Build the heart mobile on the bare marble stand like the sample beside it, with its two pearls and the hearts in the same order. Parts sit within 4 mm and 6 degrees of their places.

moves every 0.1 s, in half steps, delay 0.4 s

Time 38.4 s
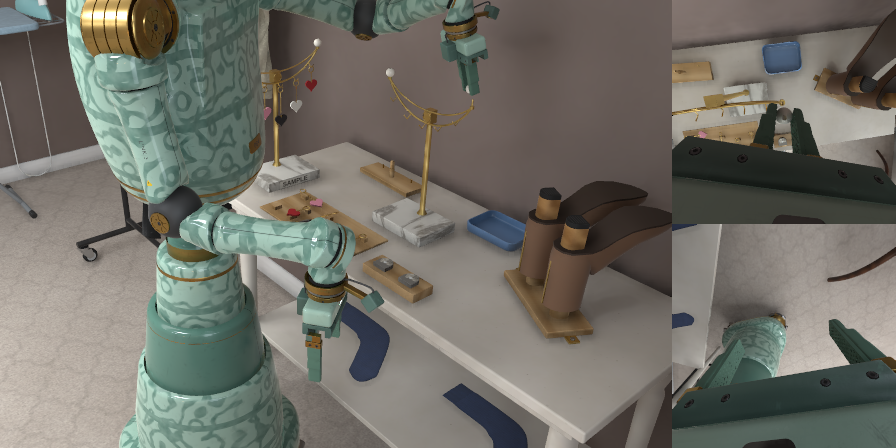C529 R496698486500600500474500403110e432646519 L573623617528596509533500406019e518598666

L501510502
L498512501
L498514501
L500514500
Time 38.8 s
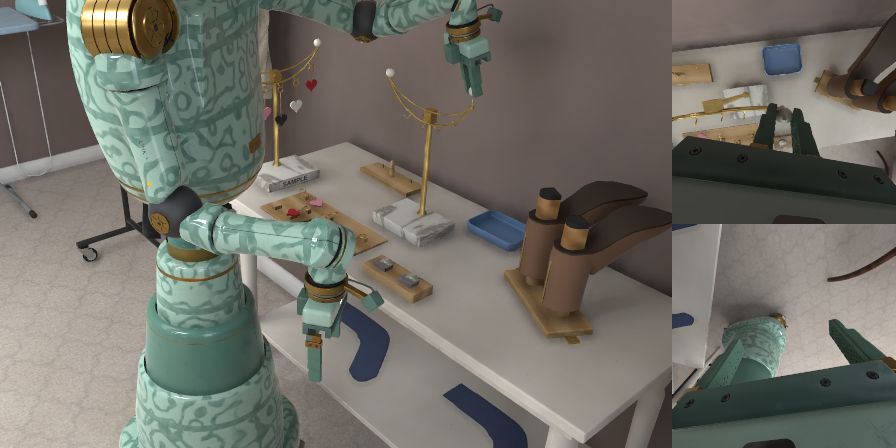C529 R496698486500600500474500403110e432646519 L575625619528596509533500406019e517600665

L500514500
L500514500
L499510498
L500504500
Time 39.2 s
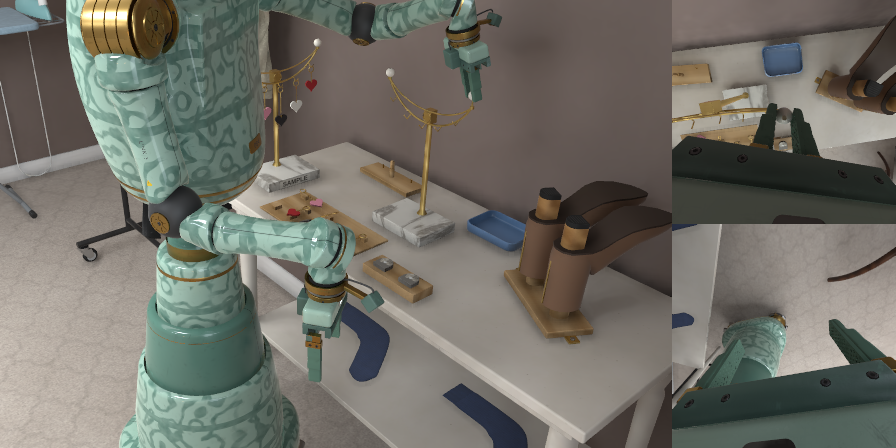C529 R496698486500600500474500403110e432646519 L575628619528596509533500406019e516601665

hold
L498500501
hold
hold
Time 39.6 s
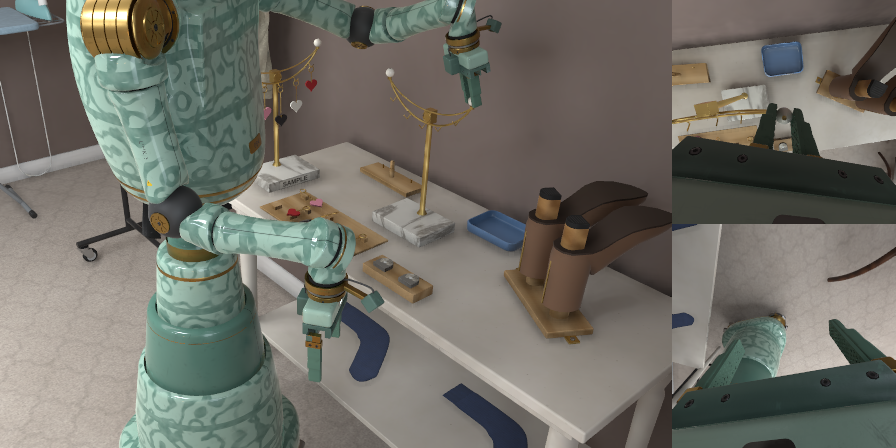C529 R496698486500600500474500403110e432646519 L575630619528596509533500406019e516603665

hold
L500498500500500500521
hold
hold
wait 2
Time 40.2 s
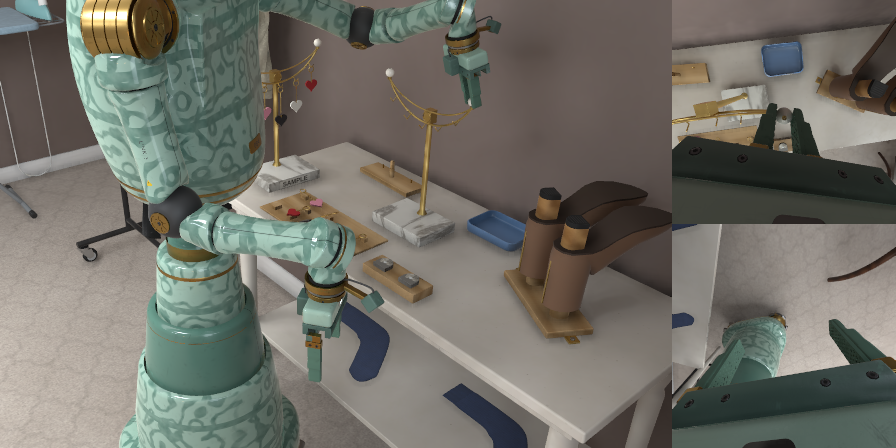C529 R496698486500600500474500403110e432646519 L575631619528596509533500406023e516603665

hold
L497488499
L496472500
L497452499
L497442499
L497442499
L497452499e513456506
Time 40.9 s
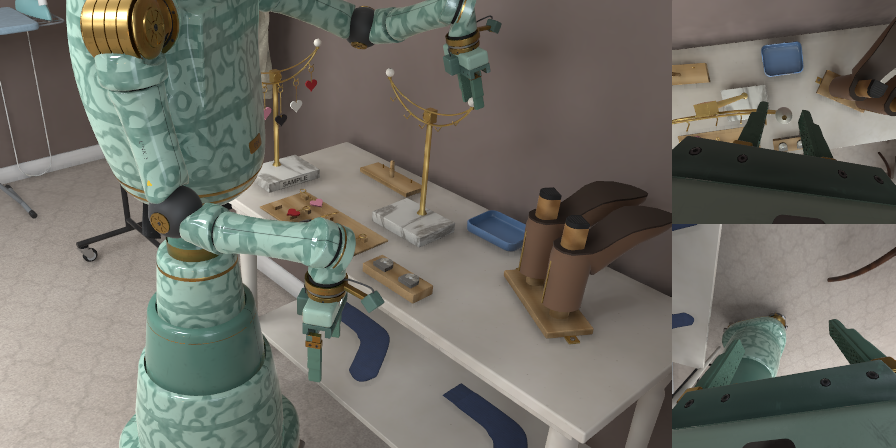C529 R496698486500600500474500403110e432646519 L575629619528596509533500406040e516601665

L498472501e507470508
hold
L500500500
hold
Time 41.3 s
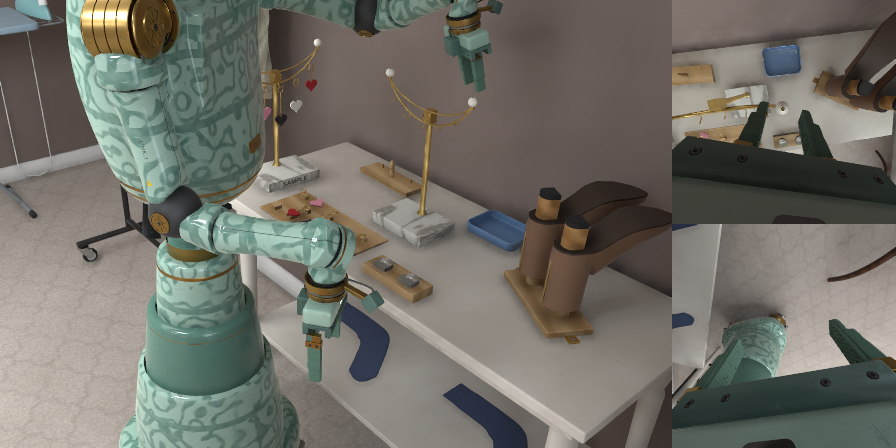C529 R496698486500600500474500403110e432646519 L575618618528595509533499406040e519593667

hold
hold
L497498499
hold
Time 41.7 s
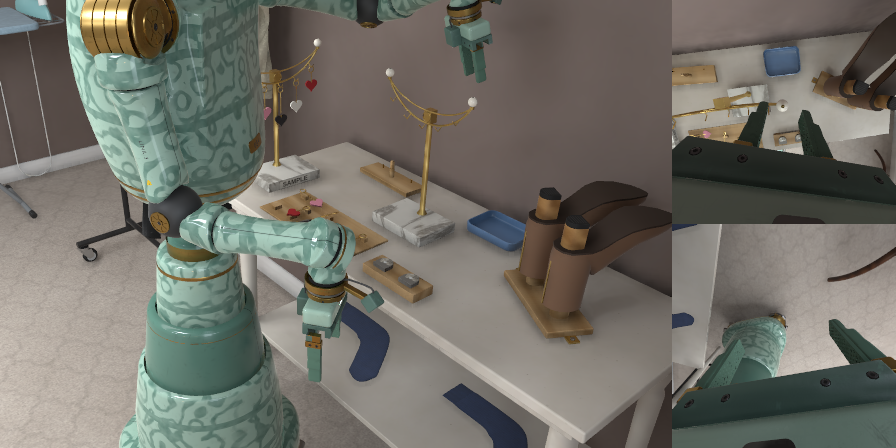C529 R496698486500600500474500403110e432646519 L575616619528596509533500406040e520591667

hold
hold
B499497498
B497488493
B494476485
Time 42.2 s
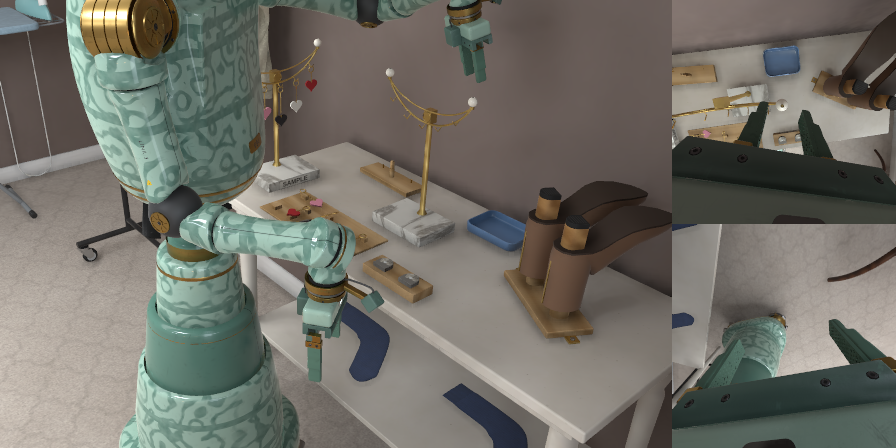C529 R496698486500600500474500403110e432646519 L574616618528596509533500406040e520591667

B492467480
B492464478
B493468481
B495478487
hold
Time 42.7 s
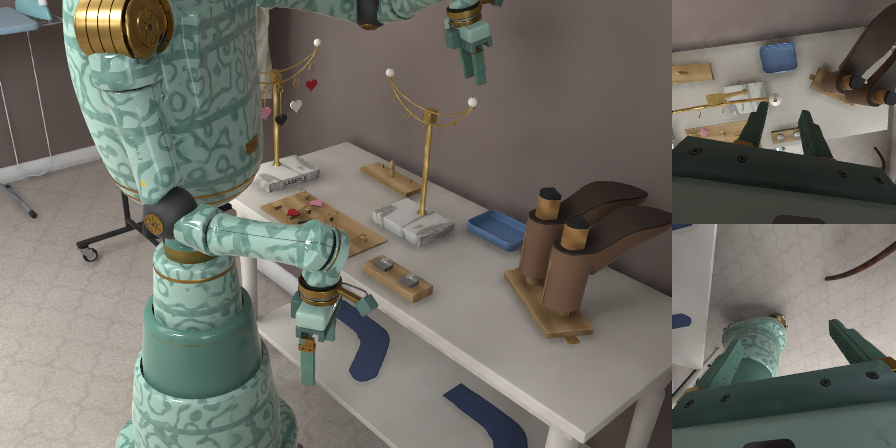C529 R492698481499600499472499404110e428646515 L573616612528596508531499405040e519591661

hold
hold
hold
hold
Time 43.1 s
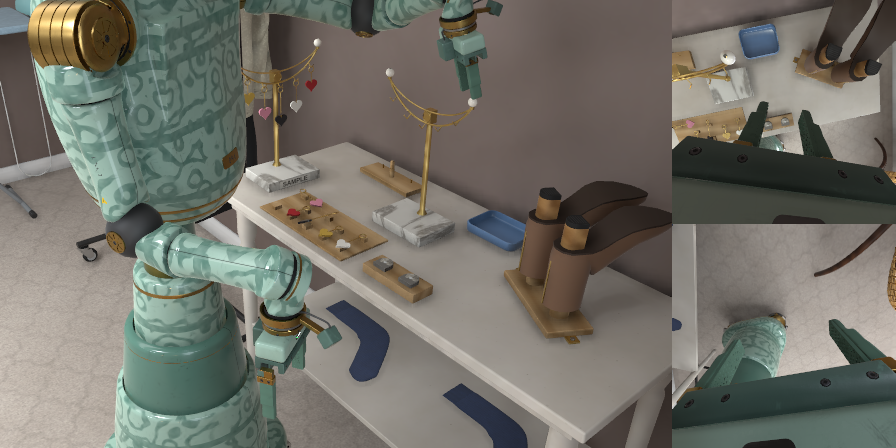C529 R480699465500600500467500406110e418646503 L567615590529595508526500403040e517591644

hold
hold
hold
hold
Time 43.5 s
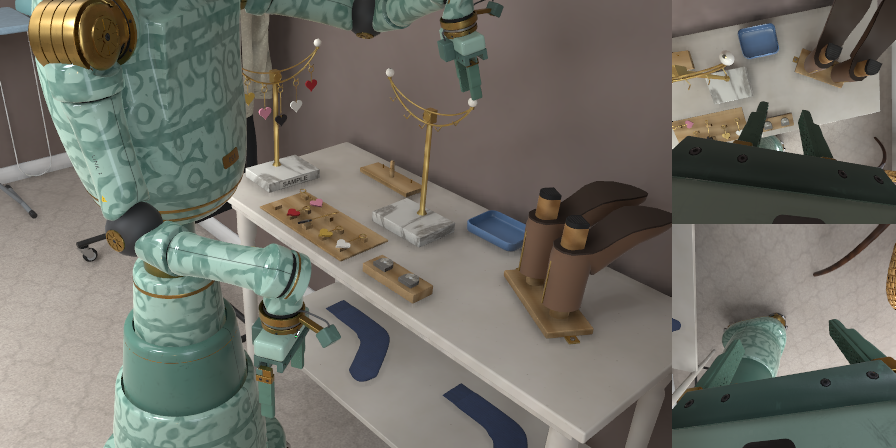C529 R480698465500600500467500406110e418646503 L568616591529596507526500403040e517591644

hold
L485504506499496503509
L474516515498490504500
L460538523497488506500
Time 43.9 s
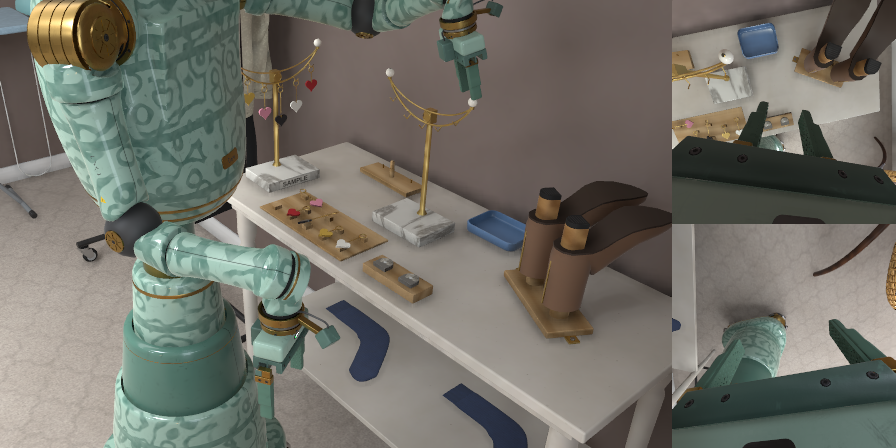C529 R480698465500600500467500406110e418646503 L568616591529596507526499403040e517591644

L451560526497488506500
L441580530497488506500
L436592533497486506500
L431596533498486508500e451548547
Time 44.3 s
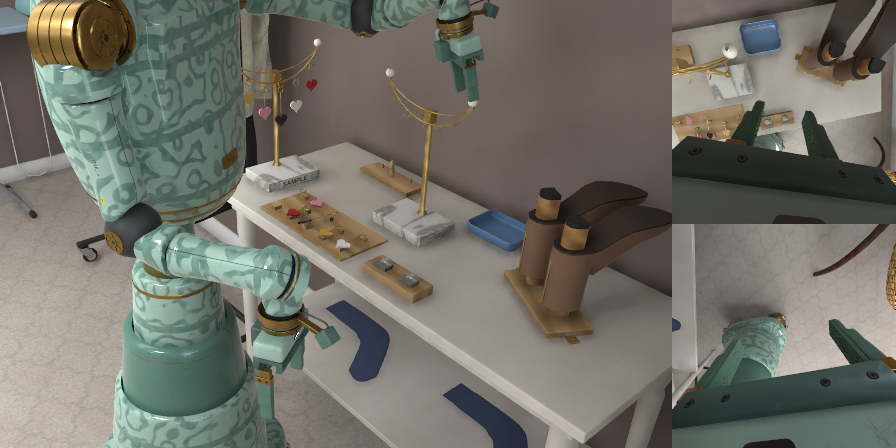C529 R480698465500600500467500406110e418646503 L565617592527596507529499404049e516591646

L429594534498488508500e448546546
L428592532495488507500
L426594531495488507500
L424590532497488506500
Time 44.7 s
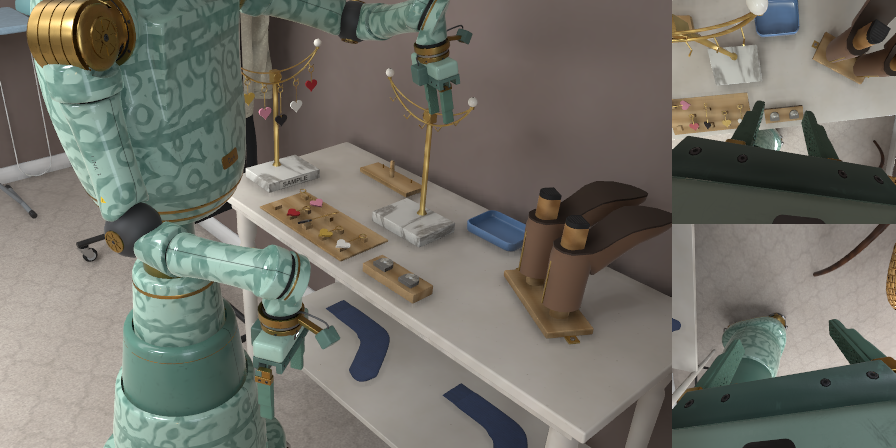C529 R480698465500600500467500406110e418646503 L551636599521597507539498408049e506601658

L422590533498488508500
L421590534496488509500
L422586533495490507500
L421586534495490507500
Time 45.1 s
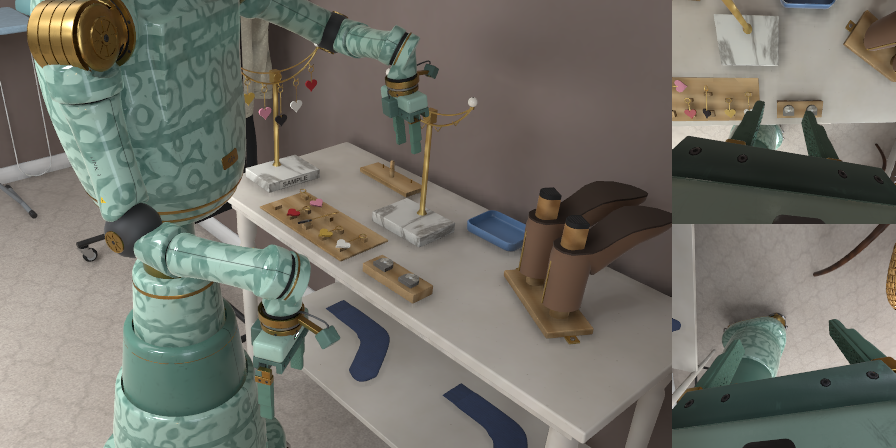C529 R480698465500600500467500406110e418646503 L536655606516599506547498412049e494608668

L421586534496490509500
L423586535496490509500
L428586535496490509500
L435582531497490506500
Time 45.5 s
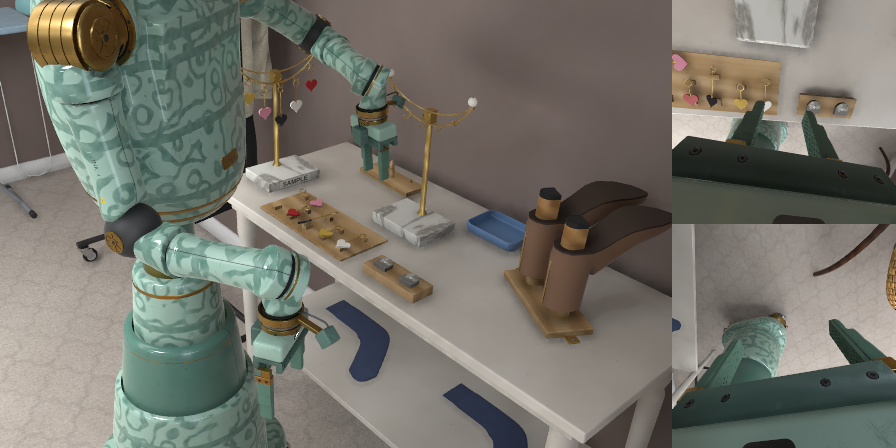C529 R480698465500600500467500406110e418646503 L520674613510599504554498416049e483610676

L446572527497492506500e464516505
L462560518497494506500
L476548511498494504500
L489528504499496503500
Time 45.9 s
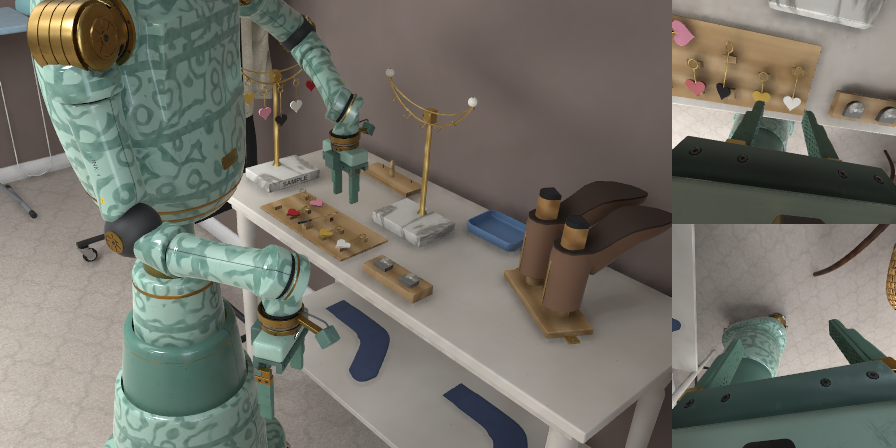C529 R480698465500600500467500406110e418646503 L506691619504600502560499420049e476611680

hold
hold
hold
hold
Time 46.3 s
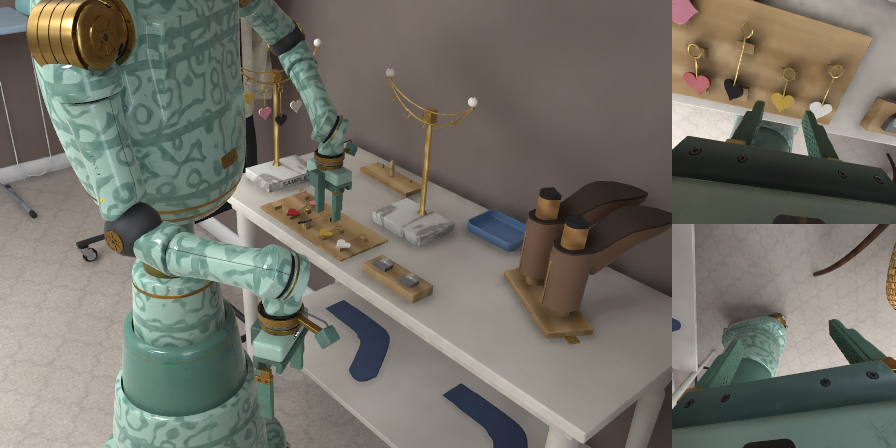C529 R480698465500600500467500406110e418646503 L497705623500600500564500423049e470615680

hold
hold
L502500499
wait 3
L500514500499502498500
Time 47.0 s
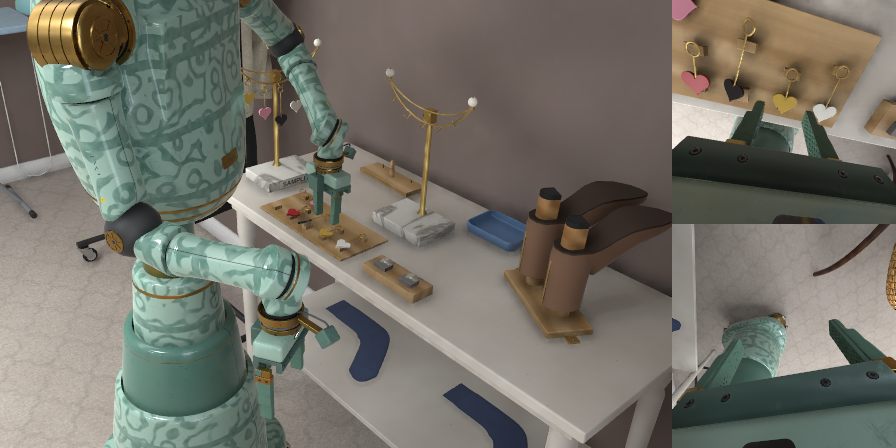C529 R480698465500600500467500406110e418646503 L497705623499600500564500423049e470615679

L500530500
L497538499499502498500
L497540499501502497500
L500534500
L500524500
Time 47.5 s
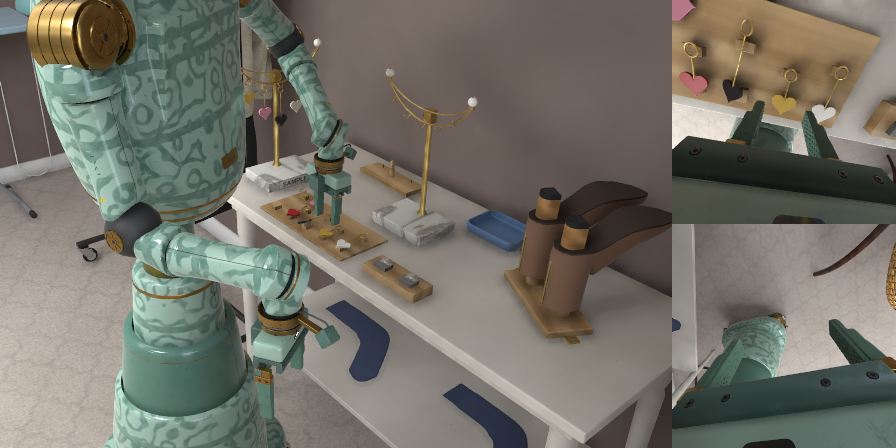C529 R480698465500600500467500406110e418646503 L498707623500600500564500423049e470615679

hold
L500502500
hold
hold
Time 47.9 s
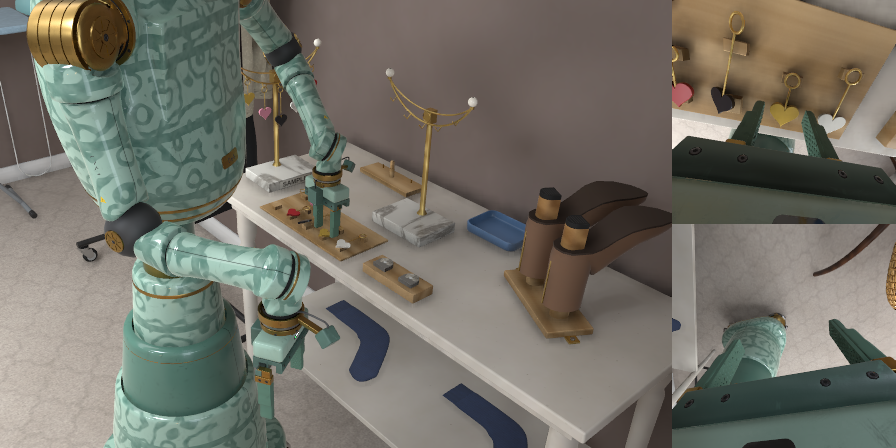C529 R480698465500600500467500406110e418646503 L498715623501600500563499422049e468620675

L500500500500500500460
L500500500500500500460
L500500500500500500461
hold
hold
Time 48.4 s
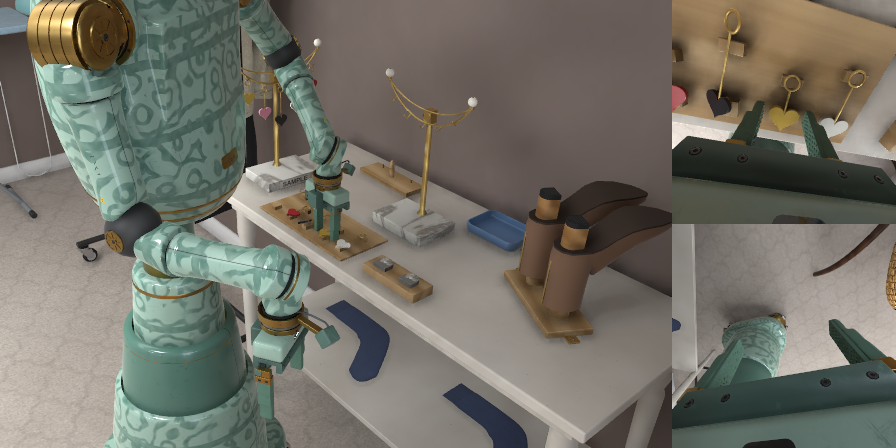C529 R480698465500600500467500406110e418646503 L498716623501600500563499422049e468621675

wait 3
L501478502501500497500
L504456502503500494500
L510444510511500487500
L517440518519500477500
L526440524528500468500
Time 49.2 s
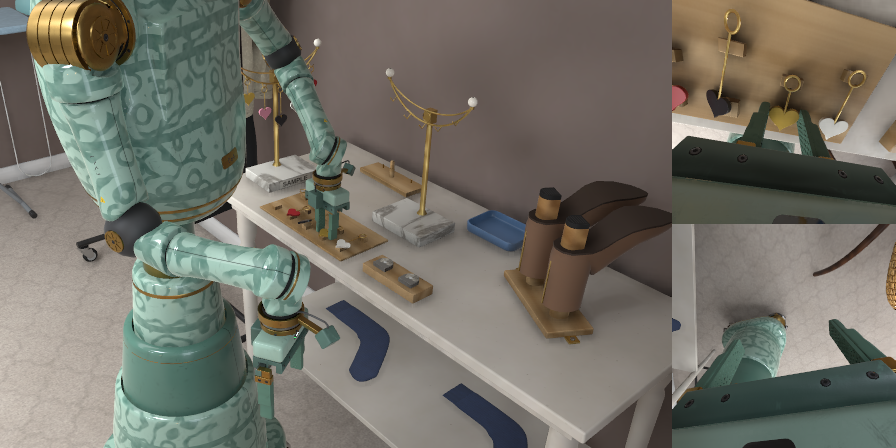C529 R480698465500600500467500406110e418646503 L498715623502600500563499422036e468620676

L536442530534498462500
L542442533534498459500
L543442535535498457500
L542438536537498456500
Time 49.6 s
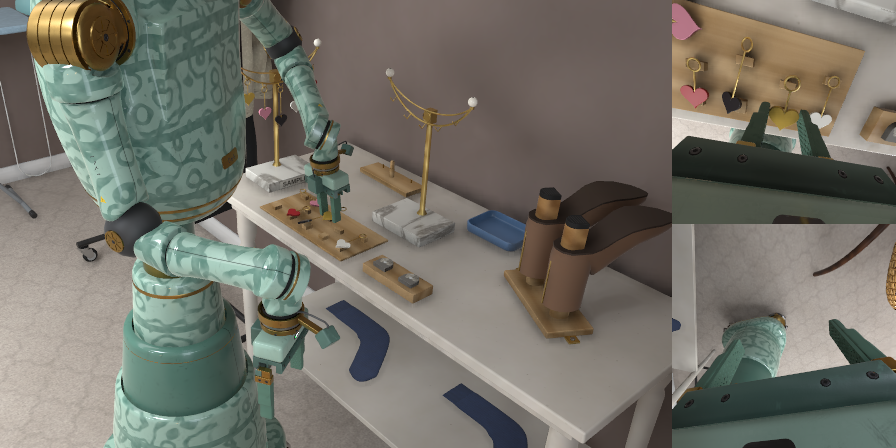C529 R480698465500600500467500406110e418646503 L501702626517598512563499422036e468616679

L541434534536498458500
L541426534536500458500
L538420538536500458500
L536414539537500456500
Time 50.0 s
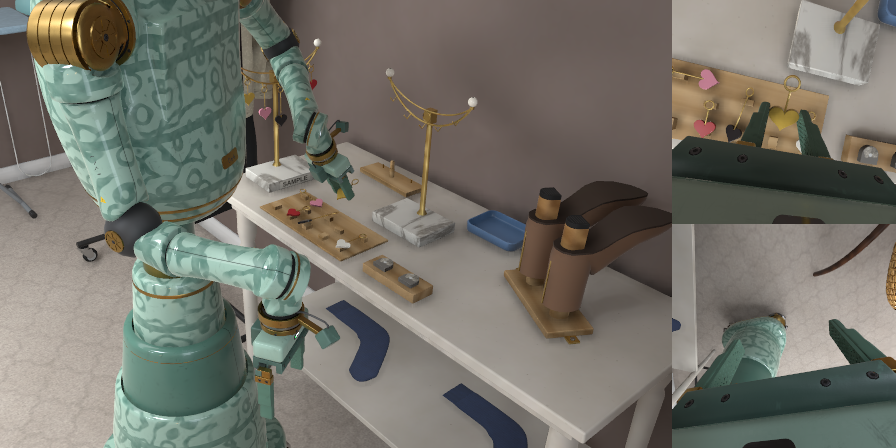C529 R480698465500600500467500406110e418646503 L510690634544583535564499423036e466618678

L535414540537498456500
L533414545538500457500
L533418548536500458500
L534430550534500462500
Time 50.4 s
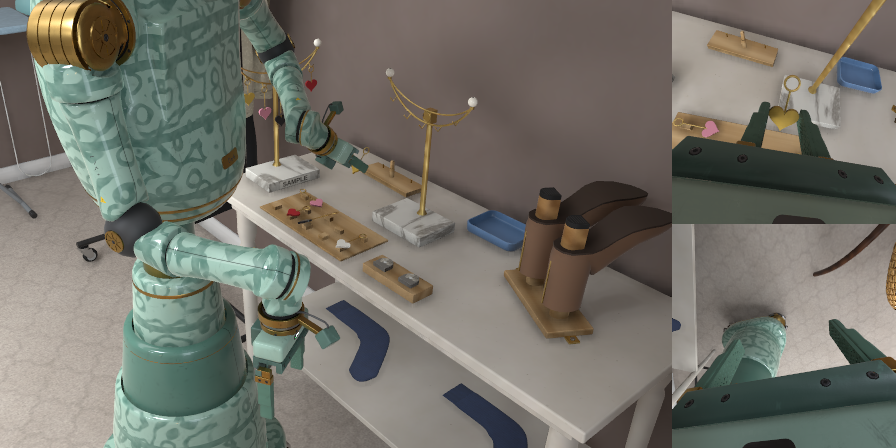C529 R480698465500600500467500406110e418646503 L517676640562559551564499423036e464620678

L536446546529500467500
L535464540522500474500
L531480533517500481500
L518490519
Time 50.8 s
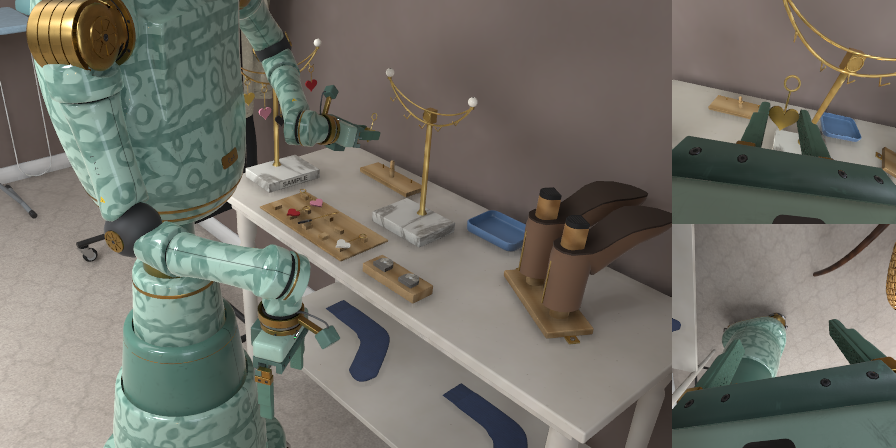C529 R480698465500600500467500406110e418646503 L525657651575520563564499423036e462618680

L508496507502500496500
hold
hold
hold
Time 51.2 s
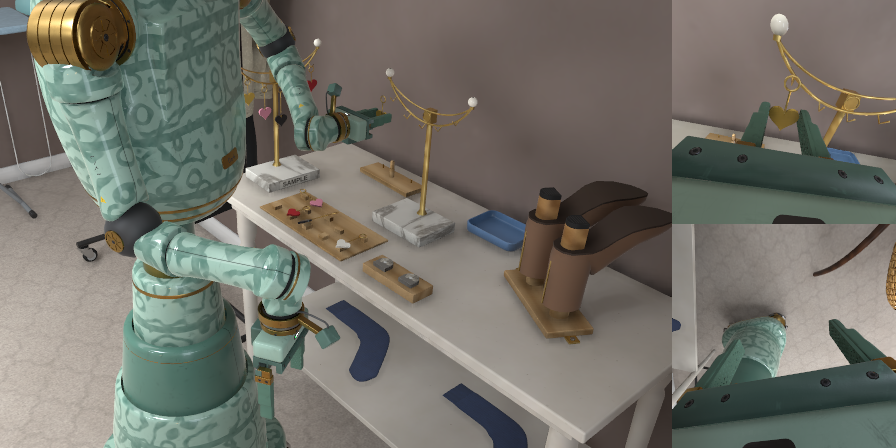C529 R480698465500600500467500406110e418646503 L531651658577501564564500423036e465616681

hold
L497500499
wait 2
L500500500
hold
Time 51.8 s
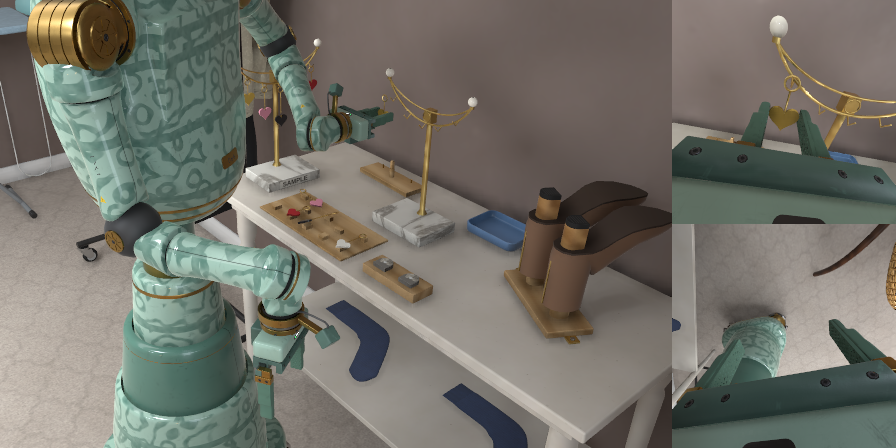C529 R480698465500600500467500406110e418646503 L531651658577500564564500423036e465616681

hold
L505498501
L512496505502502499500
L515496510
L515500510
L513506511
L512512509
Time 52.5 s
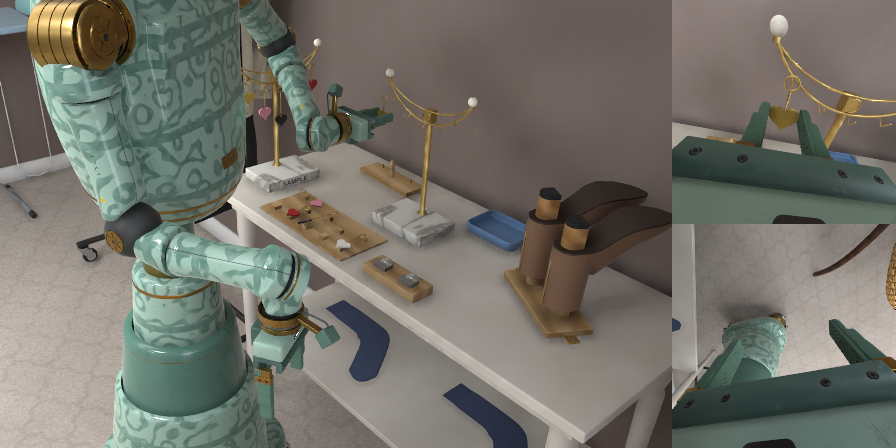C529 R480698465500600500467500406110e418646503 L532651658577500564564500423036e465615681

L509518508
L508518507
L506510506
L504504502
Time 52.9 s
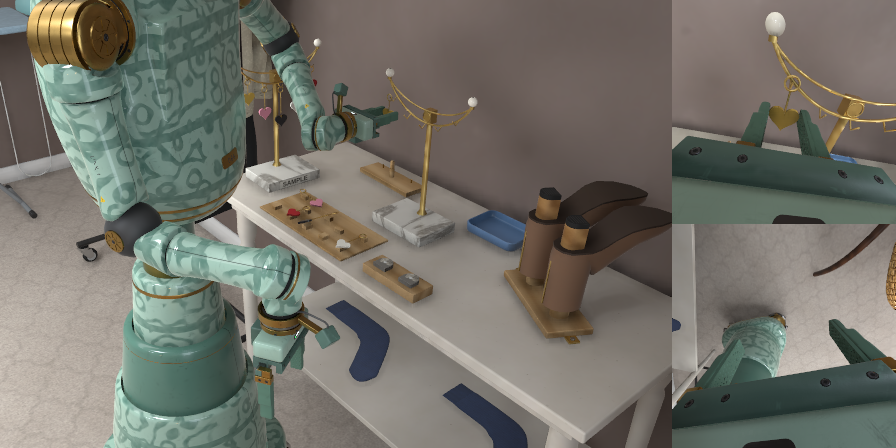C529 R480698465500600500467500406110e418646503 L535652660577499563563500423036e467614681

L500502500
hold
hold
hold
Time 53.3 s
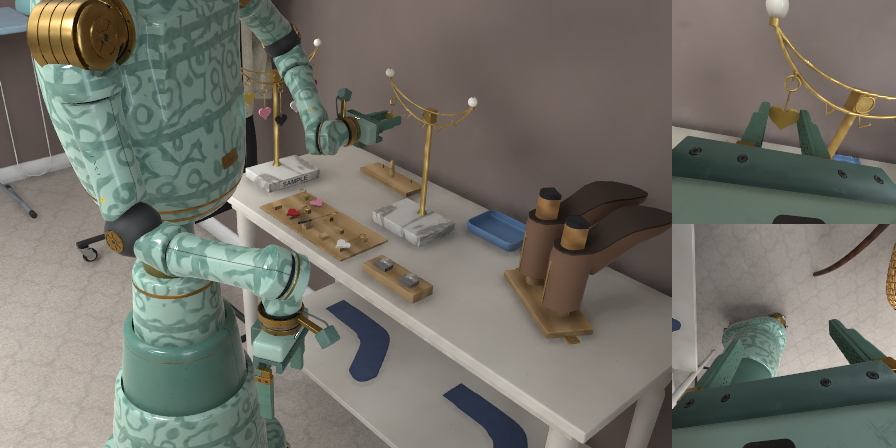C529 R480698465500600500467500406110e418646503 L537655661577500563563500423036e468615680

L500498500500500500510
L500498500500500500509
hold
hold
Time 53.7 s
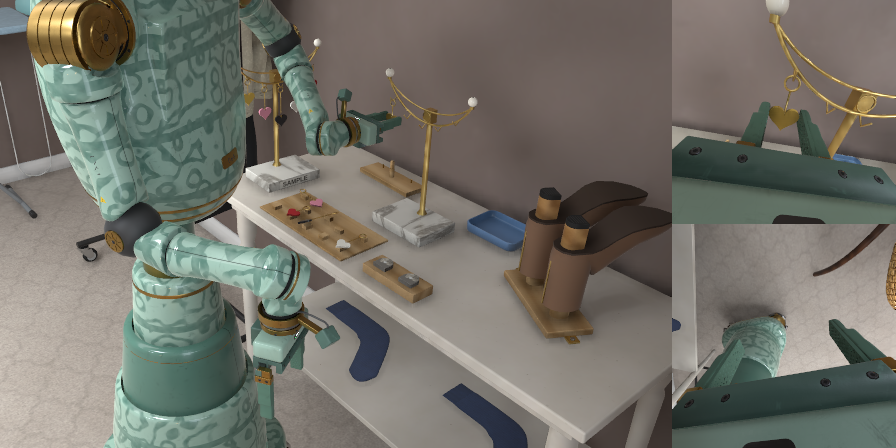C529 R480698465500600500467500406110e418646503 L537655661577500563563500423036e468615680

hold
hold
hold
L483500487499500503504
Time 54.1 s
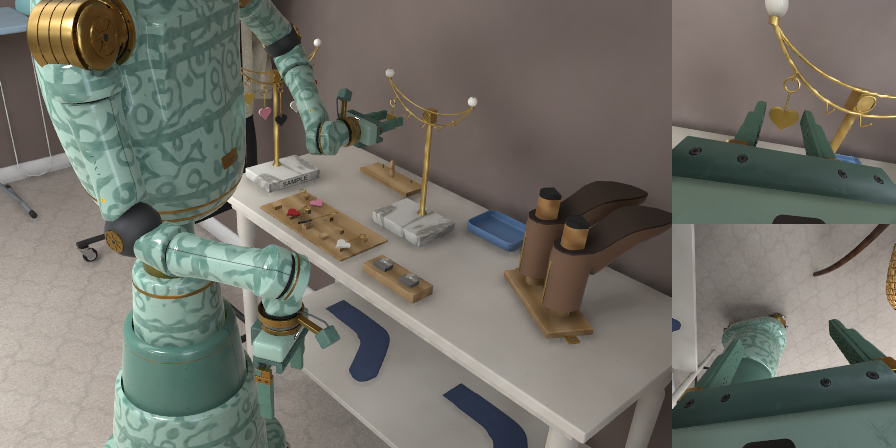C529 R480698465500600500467500406110e418646503 L537655661577500563563500423045e468615680

L464504474496500505500
L449516467489500513500
L443528469481500523500e481504504
L440544477474500531500
L443556485470498536500
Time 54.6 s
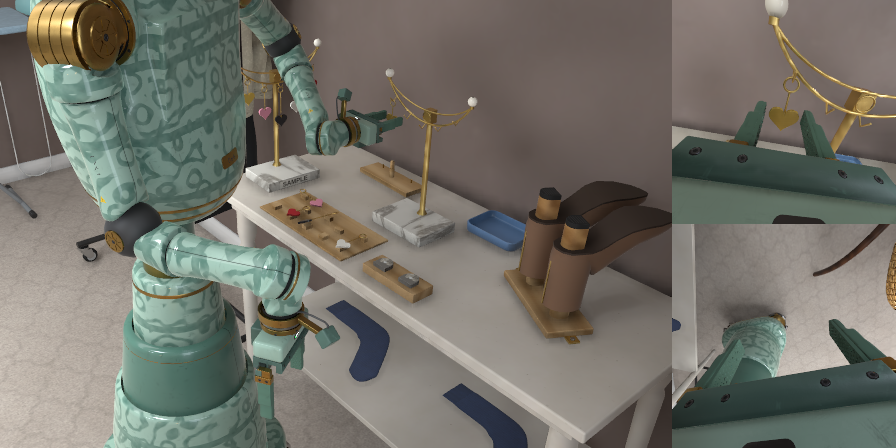C529 R480698465500600500467500406110e418646503 L536655661577500563563500423050e467615680

L443562489467498540500
L442564492466498541500
L443560494466498541500
L441556490466500541500
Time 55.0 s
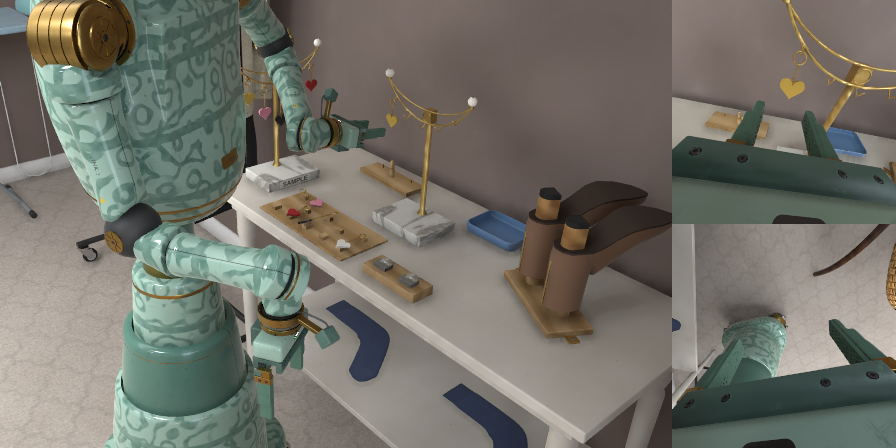C529 R480698465500600500467500406110e418646503 L524661654576520562563500422049e463616681

L438554489467500540500
L435550491469500539500
L433546492469500539500
L433544492468500537500
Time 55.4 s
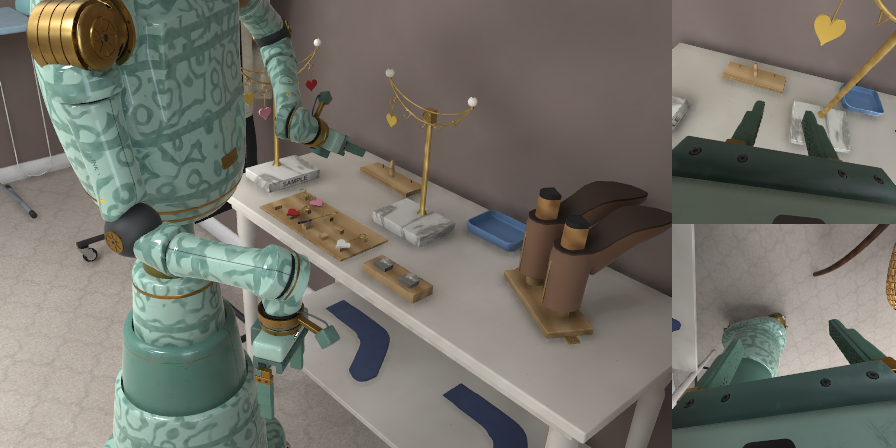C529 R480698465500600500467500406110e418646503 L513674652565554553564499423049e462611685

L435542496470500536500
L436542498472500535500
L439542498472500535500
L443542498473502534500
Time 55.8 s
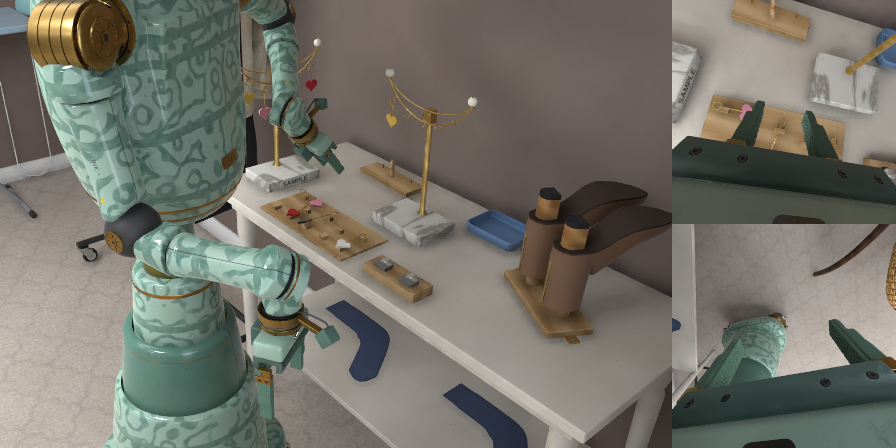C529 R480698465500600500467500406110e418646503 L497686650543583535564499423049e465599690

L452542498476502530500
L462538499478500526500
L474534499483500522500
L486528499487500514500
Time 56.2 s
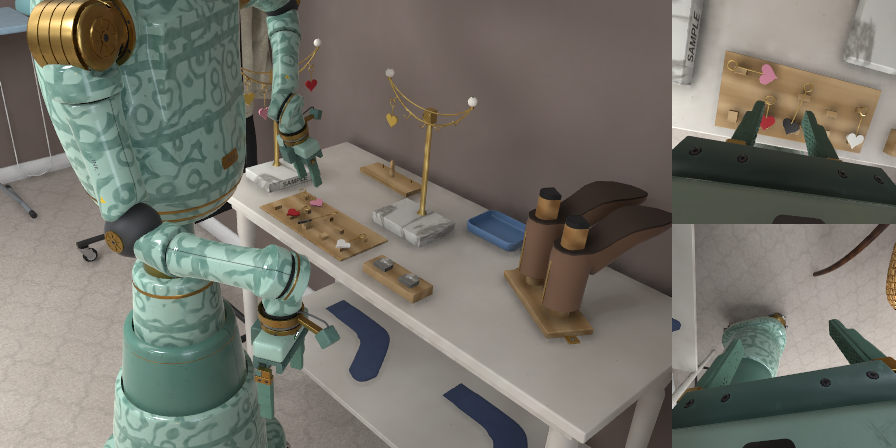C529 R480698465500600500467500406110e418646503 L484695649520597516564500423049e467593692

L494516497
hold
hold
hold
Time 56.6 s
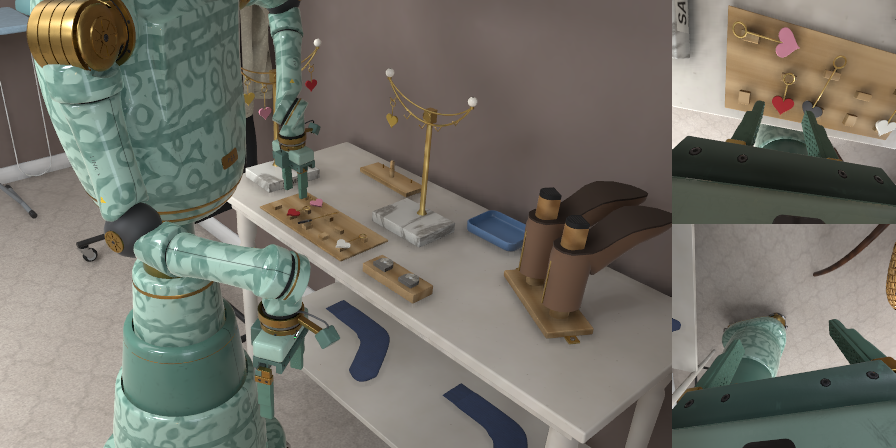C529 R480698465500600500467500406110e418646503 L477703649504600503563500422049e467592692

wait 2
L500516500498500501500
L501532497
L501542497498500501500
L501542497
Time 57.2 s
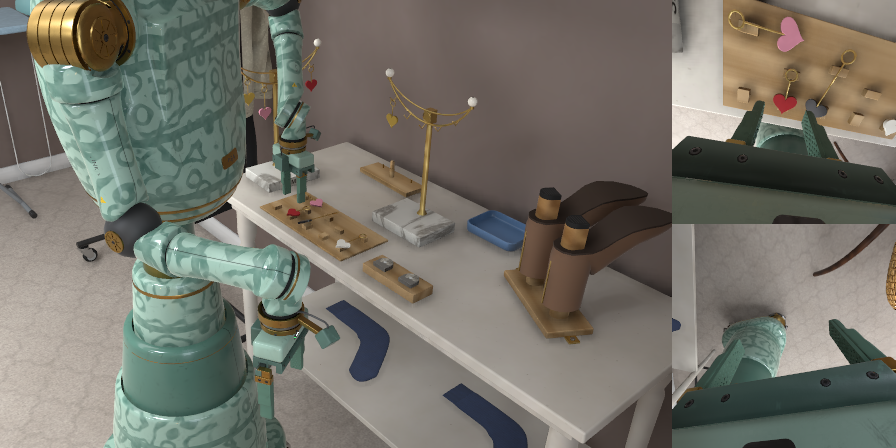C529 R480698465500600500467500406110e418646503 L477705648501600500563499422049e467593692

L499536498
L497526499
hold
hold
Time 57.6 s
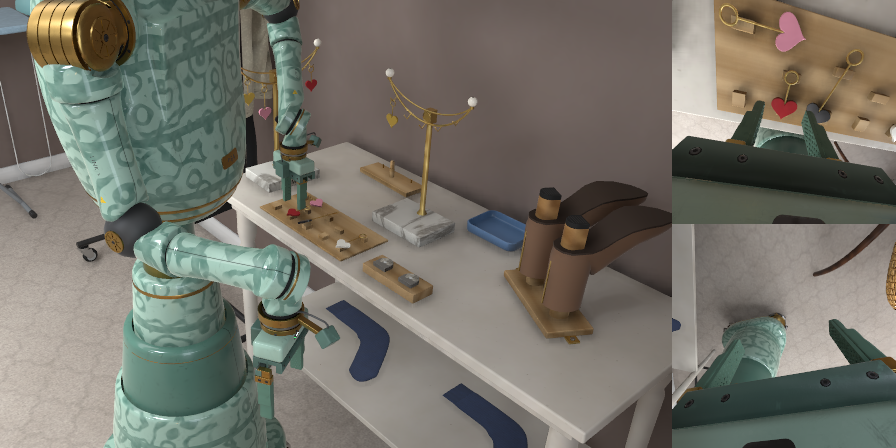C529 R480698465500600500467500406110e418646503 L477712648501600499563499422049e465600690

L500500500
L500500500
L500500500500500500460
L500498500500500500460
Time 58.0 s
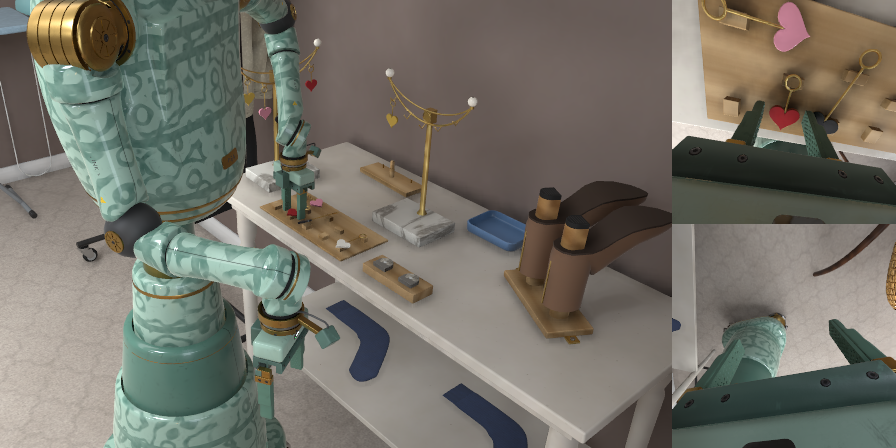C529 R480698465500600500467500406110e418646503 L477716648501600499563499422049e464603689

L500498500500500500460
L500500500500500500490
L500500500500500500490
L500500500500500500490
hold
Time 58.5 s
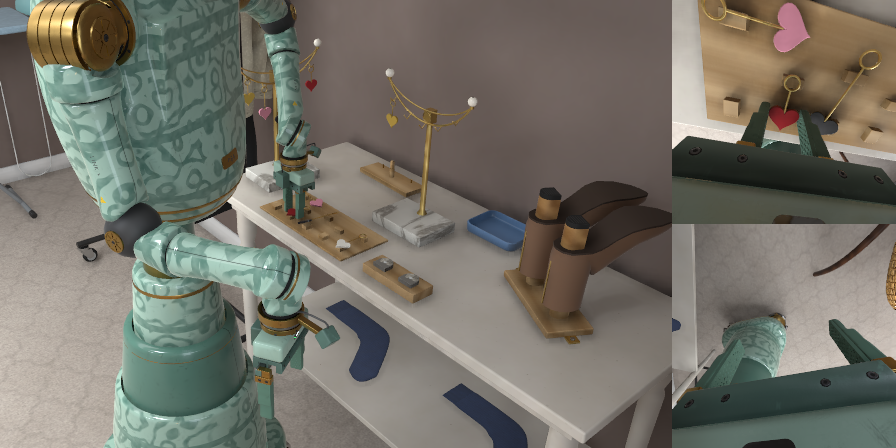C529 R480698465500600500467500406110e418646503 L477716648501600499563499422036e464603689

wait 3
L502478499
L505456497502500496500
L519440493508502491500
L534434487512502484500
L554432478515502478500
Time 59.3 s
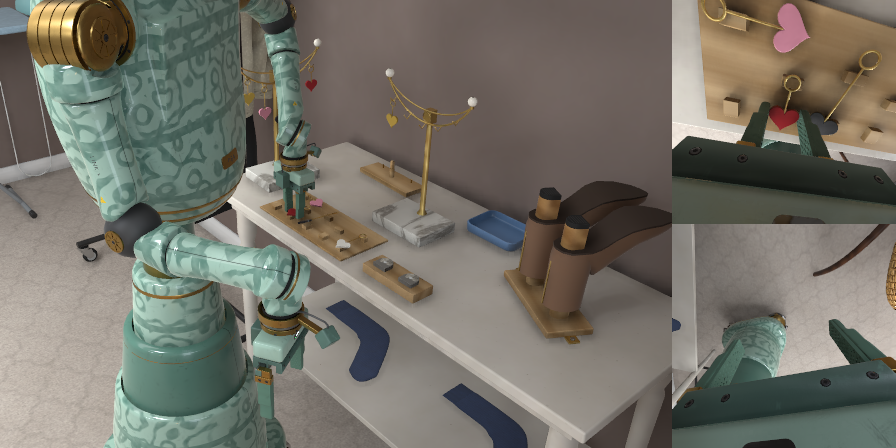C529 R480698465500600500467500406110e418646503 L477715648501600499563499422036e465602689

L567434473518502471500
L578438467519502468500
L581442465520502467500
L585446463520502467500
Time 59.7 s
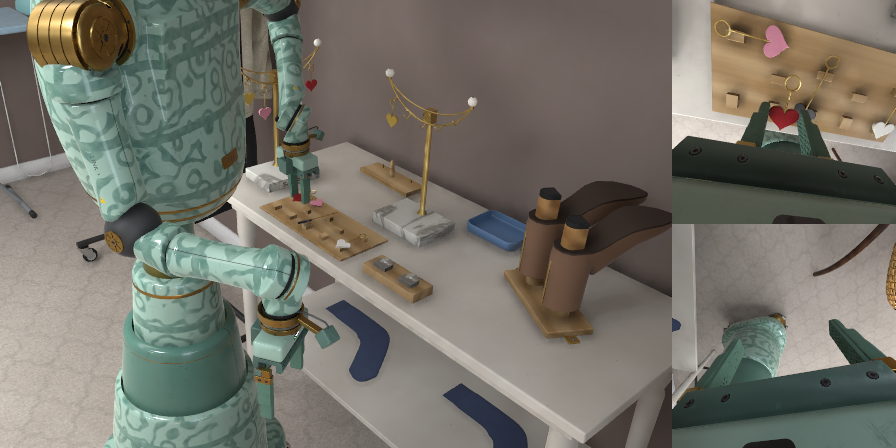C529 R480698465500600500467500406110e418646503 L484701645511599507562498422036e467596691

L585448463522502466500
L587448463523502464500
L589448462523502464500
L591448461525500463500
